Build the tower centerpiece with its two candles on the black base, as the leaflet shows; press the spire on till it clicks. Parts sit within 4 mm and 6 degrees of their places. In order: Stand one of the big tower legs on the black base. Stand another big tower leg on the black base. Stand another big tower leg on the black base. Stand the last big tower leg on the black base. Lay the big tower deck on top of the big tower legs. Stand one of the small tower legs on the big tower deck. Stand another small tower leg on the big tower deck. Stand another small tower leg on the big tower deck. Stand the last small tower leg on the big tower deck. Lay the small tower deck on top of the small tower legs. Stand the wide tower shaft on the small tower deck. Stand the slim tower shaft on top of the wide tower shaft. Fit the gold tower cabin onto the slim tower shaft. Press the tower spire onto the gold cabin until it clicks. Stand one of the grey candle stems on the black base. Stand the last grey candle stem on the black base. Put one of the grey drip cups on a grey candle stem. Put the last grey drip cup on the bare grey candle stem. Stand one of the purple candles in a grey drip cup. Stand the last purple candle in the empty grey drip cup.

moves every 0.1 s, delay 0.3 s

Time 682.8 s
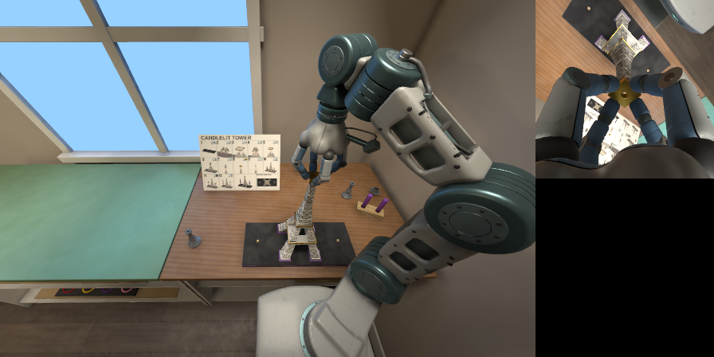C545 R532585337499600499400499499026t500477657i522500657m500523657r477500657e573551286 E500545

R500504500m499482491
R500505500m499482491
R500505500m498482491
R500505500m498482491
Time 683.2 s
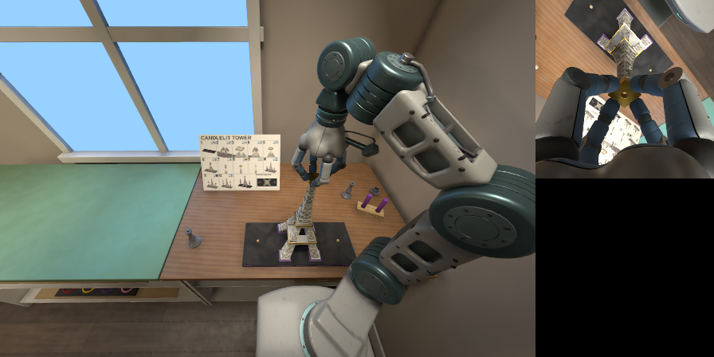C545 R532586337499600501400499499026t500477657i522500657m500523657r477500657e574551285 E500545

R500506500m498482491
R500506500m498482491
R500506500m498482491
R500506500m498482491
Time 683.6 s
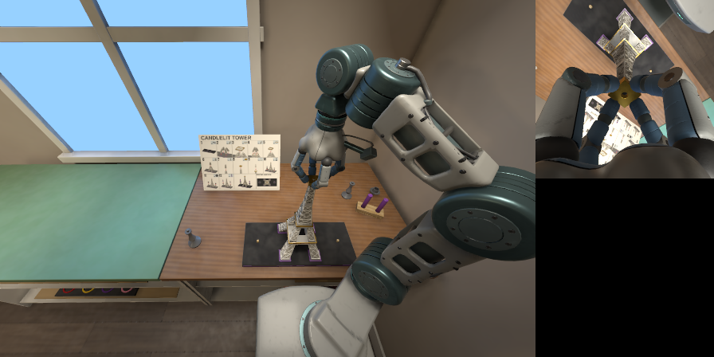C545 R532589337499600501400499499026t500477657i522500657m500523657r477500657e574551284 E500545

Rm498482491
Rm498482491
Rm498482491
Rm498482491
